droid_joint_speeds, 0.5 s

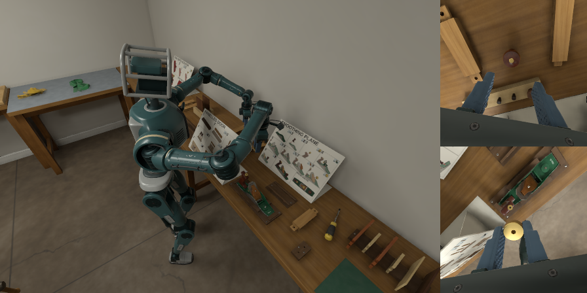R joints 105 31 -86 87 -76 102 -123, 487 -136 1181, -1 1 -100, 1 -100 -1, 27. L joints 108 48 -123 84 -75 72 29, 519 324 1005, -1 0 -100, -1 -100 0, 54. Torso joints 469. Base. Camera 260 -876 1826, 6 76 -65, 100 -7 0

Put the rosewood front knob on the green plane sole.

[0.00, 0.00, 0.00, 0.00, 0.00, 0.00, 0.00, 0.83, -0.24, -0.06, -0.02, -0.11, -0.07, -0.21, -0.02, 0.51, 0.000, 0.000, 0.000, 0.000]
